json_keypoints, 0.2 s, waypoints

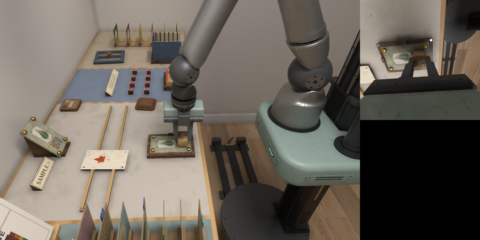R 408 66 46, 0 0 -100, -100 1 0, 29. Base. Camera 445 642 574, -4 -78 -63, -100 4 1
{"arm": {"points": [407.7, 66.0, 165.9, 432.5, 66.0, 46.0, 383.7, 66.3, 45.8]}, "base": [0.0, 0.0, 0.000]}

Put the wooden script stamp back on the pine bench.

{"arm": {"points": [408.1, 58.9, 183.9, 428.2, 59.0, 64.0, 389.3, 59.2, 63.8]}, "base": [0.0, 0.5, 0.000]}
